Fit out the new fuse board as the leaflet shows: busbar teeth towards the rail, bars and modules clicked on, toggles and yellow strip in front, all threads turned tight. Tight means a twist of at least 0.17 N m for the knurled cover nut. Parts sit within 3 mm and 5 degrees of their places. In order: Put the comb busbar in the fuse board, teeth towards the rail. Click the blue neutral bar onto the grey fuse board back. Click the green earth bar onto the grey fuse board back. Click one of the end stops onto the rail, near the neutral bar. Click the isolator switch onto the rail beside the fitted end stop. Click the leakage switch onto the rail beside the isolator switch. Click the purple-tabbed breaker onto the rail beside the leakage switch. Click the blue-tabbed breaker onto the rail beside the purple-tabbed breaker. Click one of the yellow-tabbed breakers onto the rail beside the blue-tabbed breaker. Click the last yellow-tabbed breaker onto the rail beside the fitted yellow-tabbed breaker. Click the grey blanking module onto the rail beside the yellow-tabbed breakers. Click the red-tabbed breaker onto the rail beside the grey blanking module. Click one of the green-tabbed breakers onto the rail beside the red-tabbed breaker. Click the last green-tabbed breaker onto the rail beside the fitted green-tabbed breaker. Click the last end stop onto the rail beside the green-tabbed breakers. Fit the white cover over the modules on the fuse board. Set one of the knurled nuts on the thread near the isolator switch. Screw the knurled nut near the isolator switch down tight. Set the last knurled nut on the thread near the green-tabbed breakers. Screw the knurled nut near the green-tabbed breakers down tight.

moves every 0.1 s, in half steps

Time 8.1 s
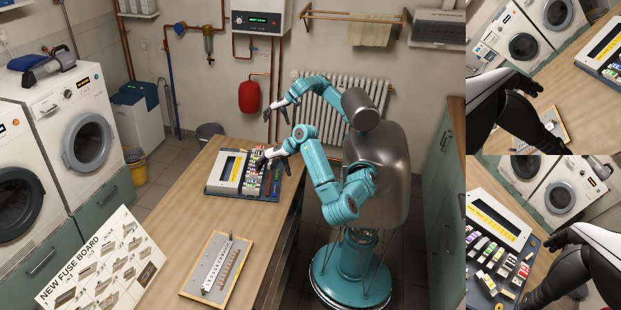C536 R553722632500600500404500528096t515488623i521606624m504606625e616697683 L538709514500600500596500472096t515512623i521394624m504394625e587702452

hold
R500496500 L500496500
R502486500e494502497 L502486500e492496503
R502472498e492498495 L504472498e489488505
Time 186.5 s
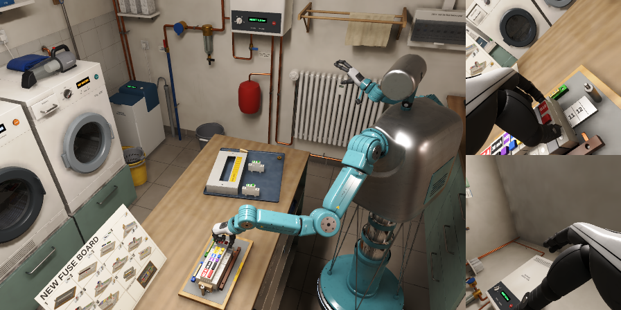C536 R639681682447522582460409499096t515488623i521606624m504606625e744712647 L488771478500600500595500468022t514480624i517427625m505459564e581733468

hold
Lt503467489i503533488
Lt501488498i501512498
L500498498t500501500i501500500
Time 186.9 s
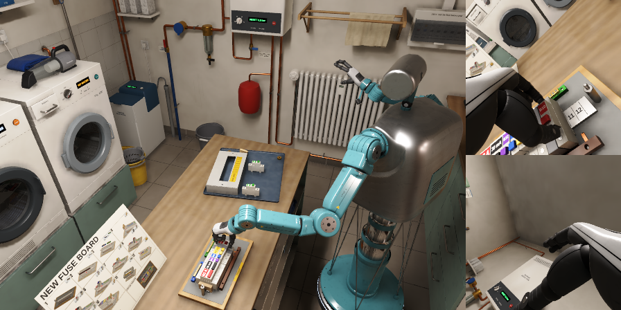C536 R639681682447522582460409499096t515488623i521606624m504606625e745712647 L488771478500600500595500467022t513480624i514427625m505459564e581733468

L500496498i502499500
L500492498t501502500i501499500
L500466500502500500500t500502500i500499500
L502440504t501506500i501496500m500500502
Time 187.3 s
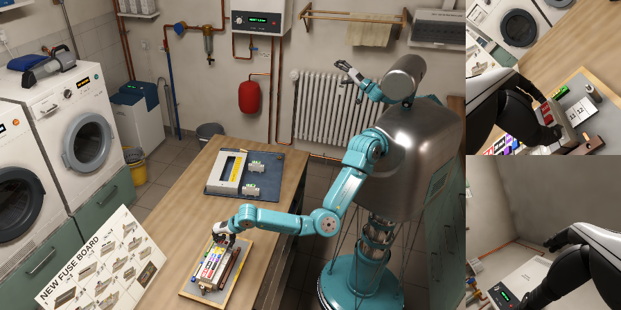C536 R638681682447522582460409499096t515488623i521606624m504606625e744712647 L488768478500600500595500468026t514483624i516424625m505459564e580732467

L507434525500498500500t501508500i500491500m501499505
L517442550t501505500i499494500m501499506
L526462579500498498500i499498500m501499505
L531482600500496498500i499501500m500498505
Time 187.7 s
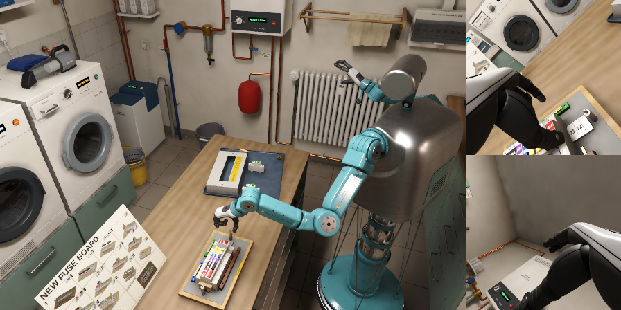C536 R639681682447522582460409499096t515488623i521606624m504606625e744712647 L491756488500600500595500469036t515489624i516417625m506459570e580732467

L534496608500496500500m500498504
L534498608500496500500t500499500
L536502609
L534502610502496500500
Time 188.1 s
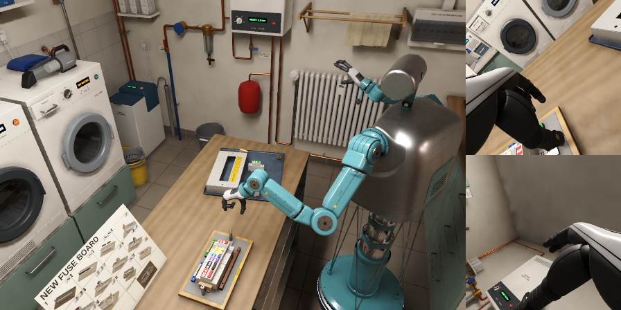C536 R639681682447522582460409499096t515488623i521606624m504606625e744712647 L499756511500600500596500472036t515489624i515418625m506457574e580736473

L534504610502496500500
L534504608500496500500
L536508609500496498500
L536510609502496498500
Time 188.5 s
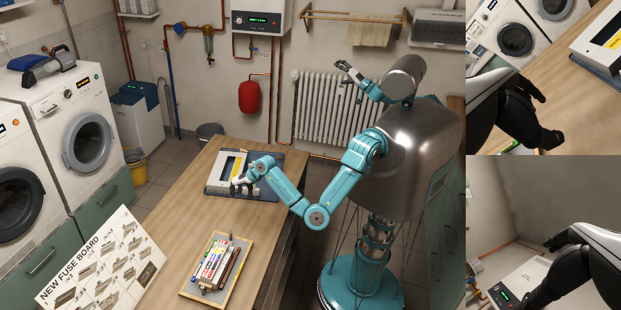C536 R639681682447522582460409499096t515488623i521606624m504606625e744712647 L507757535500600500597500475036t515488624i515418625m506457574e577740483

L534510608502496500500
L535510606500496500500
L533512600500496500500
L528512590
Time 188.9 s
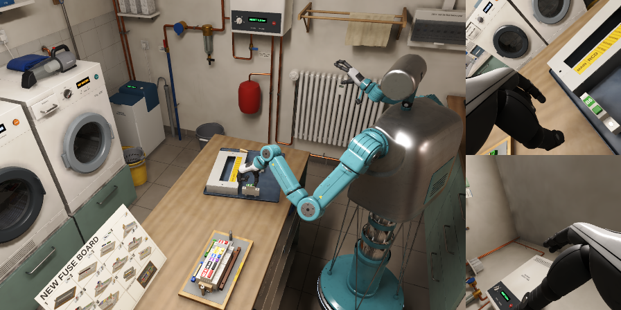C536 R639681682447522582460409499096t515488623i521606624m504606625e744712647 L514759557500600500598500479036t515488624i515418625m506457574e575743498

L522510573500498500500
L518508554
L511504529
hold
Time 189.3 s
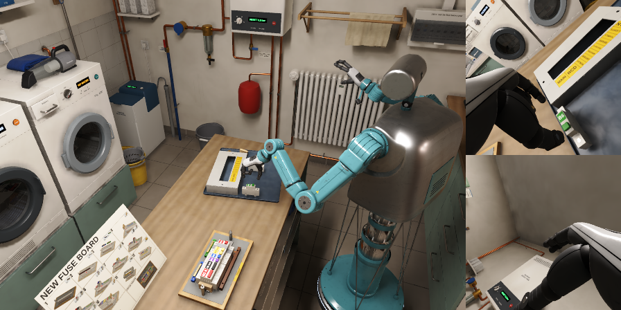C536 R639681682447522582460409499096t515488623i521606624m504606625e744712647 L518761569500600499598500480036t515488624i515418625m506457574e575744507

hold
hold
hold
hold
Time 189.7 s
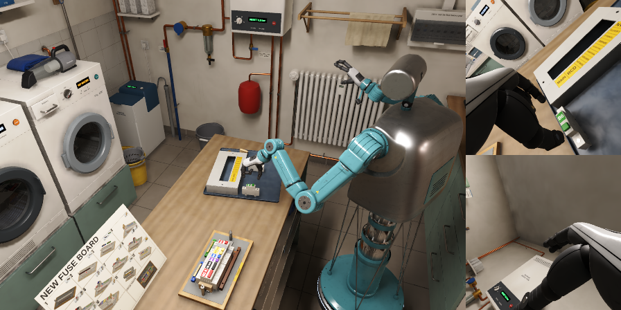C536 R639681682447522582460409499096t515488623i521606624m504606625e744712647 L518761569500600500598500480036t515488624i515418625m506457574e575744507

L498536500502498500500t500501500i500499500
L498572500502496500500
L500574498
L500554500
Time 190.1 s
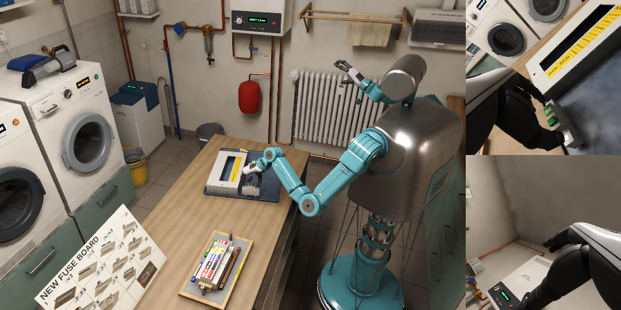C536 R638681682447522582460409499096t515488623i521606624m504606625e744712647 L518773569500600500598500481037t515489624i515417625m506457574e579747506

L500530500
hold
hold
hold
Lt500495500i500505500
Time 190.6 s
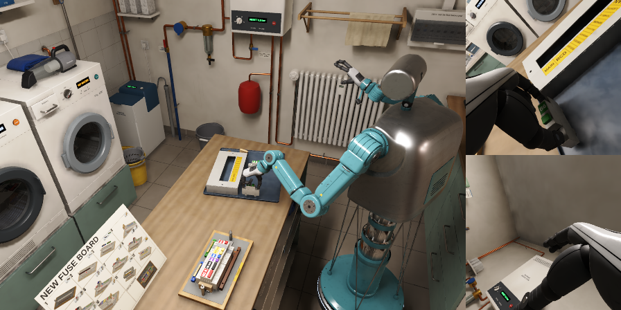C536 R639681682447522582460409499096t515488623i521606624m504606625e744712647 L518776569500600501598500481037t515489624i515417625m506457574e581748505

hold
Lt500495500
L500500500498500500500t500496500i500505500
Lt500497500i500505500
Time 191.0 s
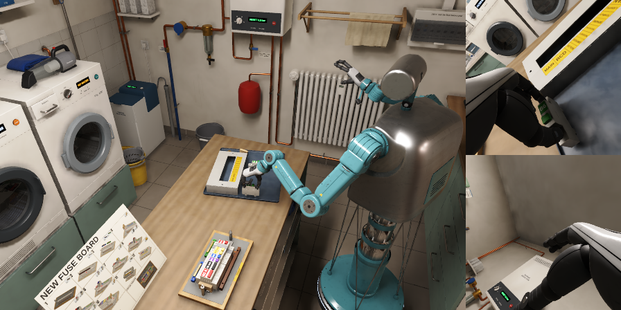C536 R639681682447522582460409499096t515488623i521606624m504606625e744712647 L518776569500600500598500481028t515483624i515423626m506457574e581748505

Lt500497500i500505500
Lt500496500i499500500
Lt501492499i501509498
Lt502475494i503526493m500500497
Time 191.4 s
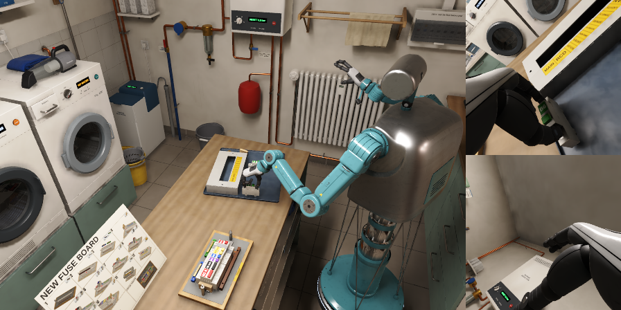C536 R639681682447522582460409499096t515488623i521606624m504606625e744712647 L518776569500600500598500481025t515481624i515426625m506457574e580747505

Lt504460486i506541484
Lt504457483i506543481m499504492
Lm499503492
hold
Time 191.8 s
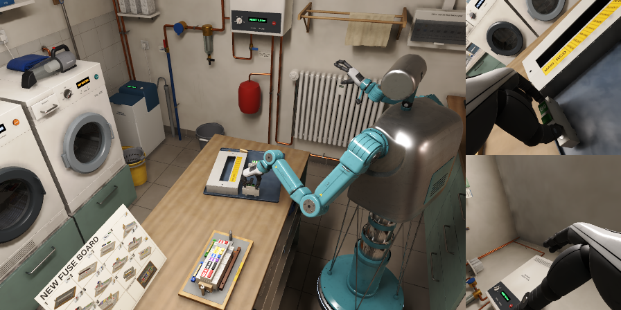C536 R639681682447522582460409499096t515488623i521606624m504606625e744712647 L518776569500600500598500481021t515480624i516427625m506459565e580747505

Lt505458483
hold
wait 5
L500470500
L500438500
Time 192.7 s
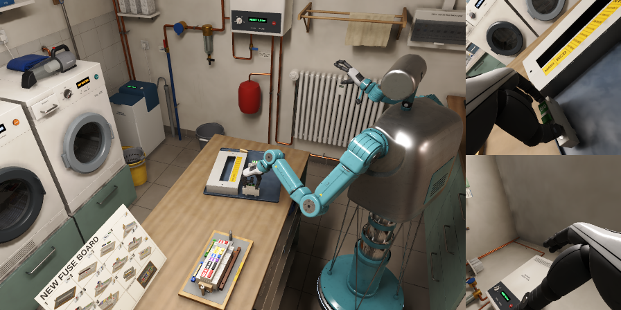C536 R638681682447522582460409499096t515488623i521606624m504606625e744712647 L518774569500600500598500481021t515480624i516427625m505459564e580747506

L500412500
L496402498
L482412482
L464434462500502500500
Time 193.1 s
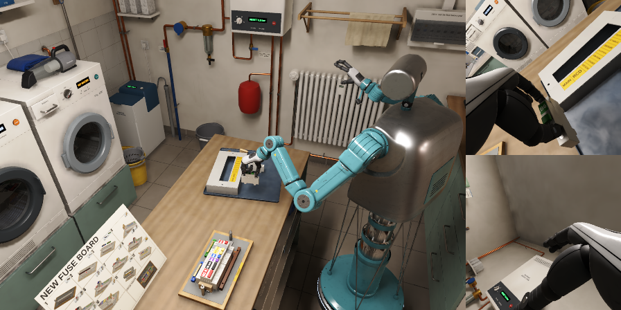C536 R639681682447522582460409499096t515488623i521606624m504606625e744712647 L517755568500600500598500481021t515480624i516427625m505459564e573743508

L444458438500504500500
L432476420500506500500
L431488410500506500500
L434492406500506500500
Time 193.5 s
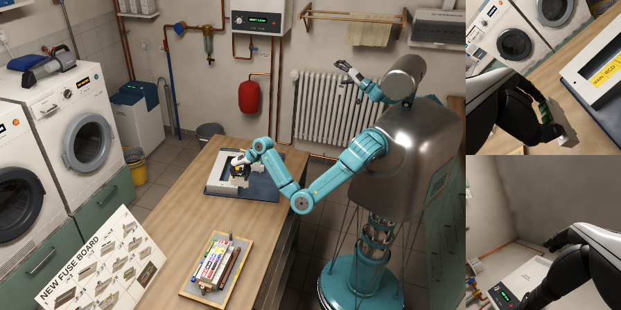C536 R638681682447522582460409499096t515488623i521606624m504606625e745712647 L503748552500600500597500477021t515480624i516427625m505459564e568738499

L440496403500504500500
L447496398500504500500
L457498395500506502500
L464498391500506502500
